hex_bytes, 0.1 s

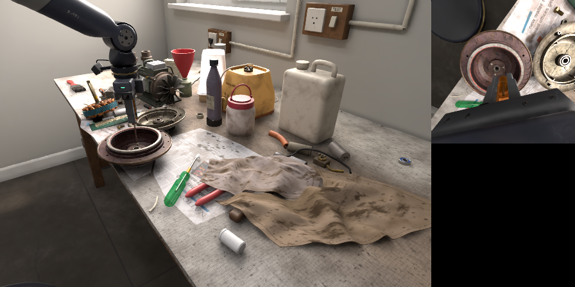R -244 334 748, 0 100 -1, -6 1 100, 19. Base. Camera 461, 0 49 87, 100 0 0

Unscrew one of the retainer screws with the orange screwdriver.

8037FD80680280952DFF6800800800
